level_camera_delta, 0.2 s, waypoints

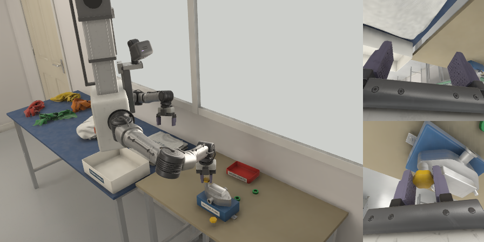R 65 1031 1407, 0 100 0, 99 0 -12, 31. L -154 983 1947, -5 94 -34, 92 -9 -39, 94. Base. Camera 1173, -3 45 89, 100 6 0

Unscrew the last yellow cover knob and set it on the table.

R500500500500476500489 L500500500 B500500500
